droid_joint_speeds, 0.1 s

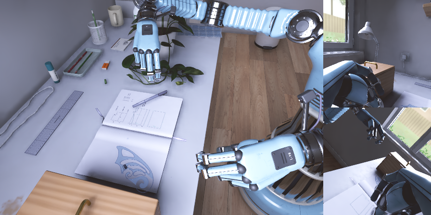R joints 45 80 1 73 116 -90 -57, 566 -383 880, -1 -1 -100, 48 88 -1, 42, tips 16 60 127, 25 118 127, 6 118 127, -9 63 71, -20 61 63. L joints 51 18 -9 128 21 -83 61, 615 -18 904, 15 -69 -71, -98 -2 -19, 34, tips 16 -64 127, 26 -114 127, 7 -114 127, -9 -63 72, -20 -61 63. Torso joints 188. Camera 821 144 1317, -32 -61 -73, -87 50 -4

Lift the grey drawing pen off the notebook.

[0.99, -0.50, -0.66, -1.16, -0.38, -0.66, -0.98, 0.61, 0.000, 0.000, 0.000, 0.000, 0.000, 0.000, 0.000, 0.000, 0.000, 0.000, 0.000, 0.000, 0.000, 0.000, 0.000, 0.00, 0.00, 0.00, 0.00, 0.00, 0.00, 0.00, 0.69, 0.000, 0.000, 0.000, 0.000, 0.000, 0.000, 0.000, 0.000, 0.000, 0.000, 0.000, 0.000, 0.000, 0.000, 0.000, 0.000]
